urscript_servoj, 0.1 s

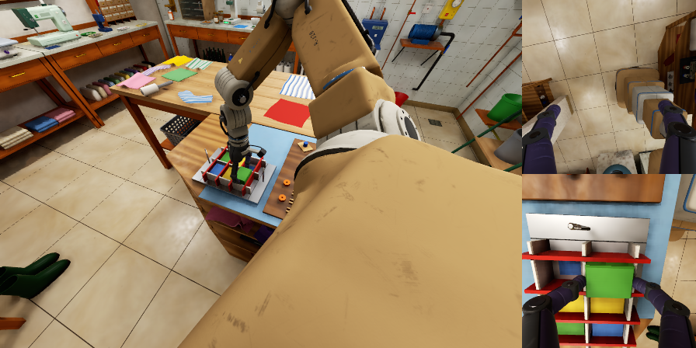R joints -51 135 19 119 -42 6 52, 320 -390 78, 0 1 -100, -12 99 1, 59, tips 0 -37 146, 0 38 147. L joints -18 146 36 111 -69 49 -122, 330 336 340, 0 0 -100, 0 -100 0, 126, tips 0 75 146, 0 -74 147. Torso joints 581. Base. Head -60 50. Camera 55 -67 566, 32 -55 -77, -87 -50 0
servoj([-0.8836, 2.3539, 0.3262, 2.0697, -0.7336, 0.1076, 0.9097]) # right
rq_move(136) # right
set_thumb([0.000, -0.037, 0.146]) # right
set_index([0.000, 0.038, 0.147]) # right
servoj([-0.3129, 2.5530, 0.6283, 1.9329, -1.2115, 0.8592, -2.1272]) # left
rq_move(0) # left
set_thumb([0.000, 0.075, 0.146]) # left
set_index([0.000, -0.074, 0.147]) # left
set_torso([0.581])
set_base([0.000, 0.000, 0.0000])
set_head([-1.0453, 0.8743])

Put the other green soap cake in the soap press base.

servoj([-0.8863, 2.3548, 0.3272, 2.0685, -0.7323, 0.1057, 0.9103]) # right
rq_move(166) # right
set_thumb([0.000, -0.033, 0.145]) # right
set_index([0.000, 0.033, 0.146]) # right
set_base([0.000, 0.000, -0.0001])
